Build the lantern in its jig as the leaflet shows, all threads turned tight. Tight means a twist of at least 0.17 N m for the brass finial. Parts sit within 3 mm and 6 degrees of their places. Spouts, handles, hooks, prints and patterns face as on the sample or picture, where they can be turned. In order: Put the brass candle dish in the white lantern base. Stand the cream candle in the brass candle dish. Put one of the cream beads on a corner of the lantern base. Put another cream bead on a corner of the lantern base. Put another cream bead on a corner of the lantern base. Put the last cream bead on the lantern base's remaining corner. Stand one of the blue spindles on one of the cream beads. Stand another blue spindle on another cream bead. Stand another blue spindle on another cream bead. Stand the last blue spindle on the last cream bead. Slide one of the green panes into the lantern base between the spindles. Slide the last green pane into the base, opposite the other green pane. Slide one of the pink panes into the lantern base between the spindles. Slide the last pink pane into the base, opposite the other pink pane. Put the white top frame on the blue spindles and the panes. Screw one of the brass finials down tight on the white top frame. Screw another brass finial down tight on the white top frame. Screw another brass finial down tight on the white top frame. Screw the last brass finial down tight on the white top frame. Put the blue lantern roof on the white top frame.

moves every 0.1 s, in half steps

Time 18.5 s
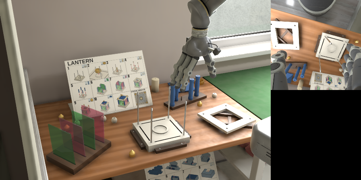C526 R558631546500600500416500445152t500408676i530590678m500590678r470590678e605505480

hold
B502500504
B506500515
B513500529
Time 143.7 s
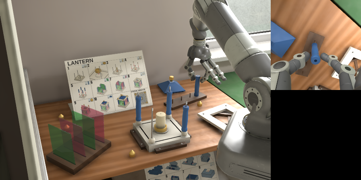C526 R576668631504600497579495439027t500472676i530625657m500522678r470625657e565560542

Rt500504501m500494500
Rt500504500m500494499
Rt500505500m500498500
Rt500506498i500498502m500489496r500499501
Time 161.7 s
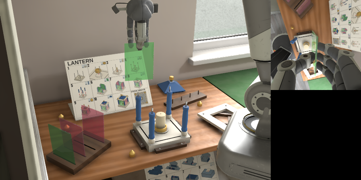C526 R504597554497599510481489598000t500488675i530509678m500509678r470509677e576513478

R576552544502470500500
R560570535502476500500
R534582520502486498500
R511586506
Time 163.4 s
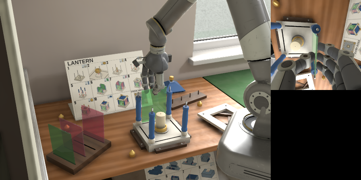C526 R518649561496599511464488592000t500488675i530509678m500509678r470509677e566519491

hold
R500502500
R498508502
R499512504
R498510502
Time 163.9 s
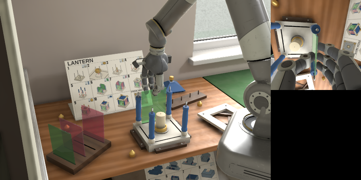C526 R517651562496599511464488592000t500488675i530509678m500509678r470509677e565520492

R500508500
R502506498
R500504500
R500502500
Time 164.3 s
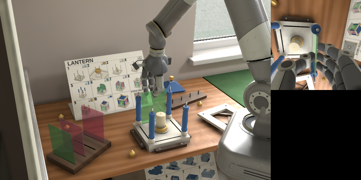C526 R517652562496599511464488592000t500488675i530509678m500509678r470509677e564520493

hold
hold
R502508500500500502500
R502518498
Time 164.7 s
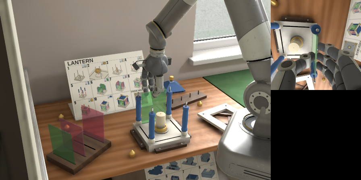C526 R517653562495599511464488592000t500488675i530509678m500509678r470509677e564520493

R502520498500500502500
R500516500
R502508500
hold
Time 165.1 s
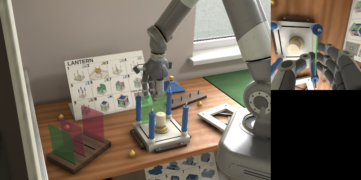C526 R518657562494599511464488592000t500488675i530509678m500509678r470509677e563521494

R500500500
hold
Rt500513494i500493497m500492496r500493497
R500498500t500504498i500498499m500497499r500498499
Rt500499500i500501500m500501500r500501500
Rt500498500i500502500m500502500r500502500
R500500500t500497500i500503500m500503500r500503500
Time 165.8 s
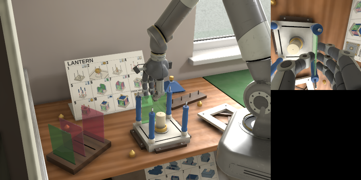C526 R518657562494599511464488592002t500486676i530511678m500511678r470511678e563521494

Rt500496500i500504500m500504500r500504500
Rt500487500i500512500m500513500r500512500
Ri500513500m500513500r500513500
Rm500511500
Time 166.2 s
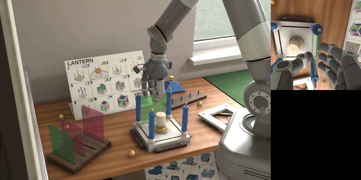C526 R518657562494599511464488592021t500477676i530520678m500521678r470520678e563521494

hold
hold
hold
R500488500
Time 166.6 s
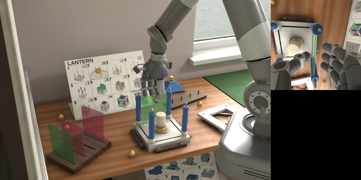C526 R518657562494599511464488592030t500472676i530525678m500526678r470525678e563521494

R498472500
R491448494500494500500
R480430481500484500500
R461430465500470498500
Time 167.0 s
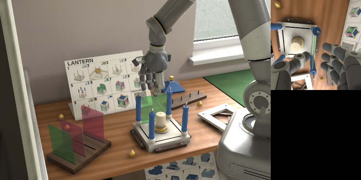C526 R515646560493599511459487590031t500472676i530525678m500526678r470525678e568518490

R442436452500458498500
R431448448498452498500
R432458446498450498500
R432466446498450498500
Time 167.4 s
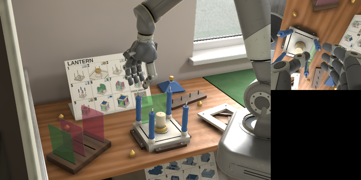C526 R503635550492599508434488574031t500472676i530526678m500526678r470526678e570516485

R430470446500450500500
R430476444500448500500
R432480444498448498500
R432484446498450498500
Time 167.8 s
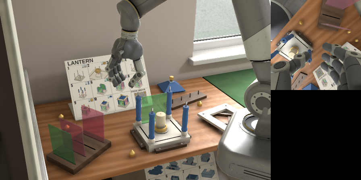C526 R487628536490599504408490538031t500472676i530526678m500526678r470526678e567517484

R430488446500450500500
R430492444500450500500
R432496444500450498500
R432502446500450498500
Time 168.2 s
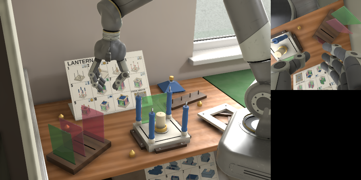C526 R471626524491600500400491501031t500472676i530526678m500526678r470526678e560520485

R430506446500450500500
R430512446500450500500
R430518444500450500500
R432526444500450500500
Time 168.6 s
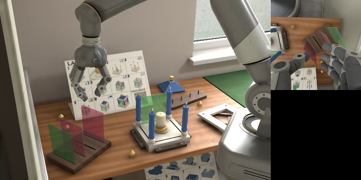C526 R458628513492600497406492467031t500472676i530526678m500526678r470526678e550525487

R432532446500450500500
R432542446500450500500
R432554446500452500500
R440562453500458502500
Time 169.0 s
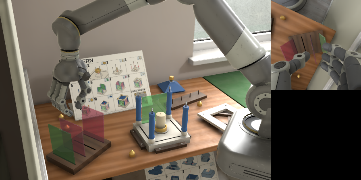C526 R441638500496600495428493431031t500472676i530526678m500526678r470526678e536536489

R452560461500464502500
R469546476500476502500
R481530485500486502500
R493514493
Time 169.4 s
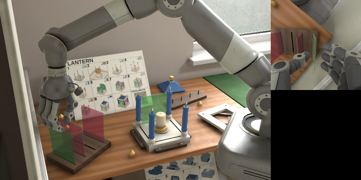C526 R433648494497600494443493418031t500472676i530526678m500526678r470526678e527544489

hold
hold
hold
R500506502t500504500i500496500m500496500r500497500
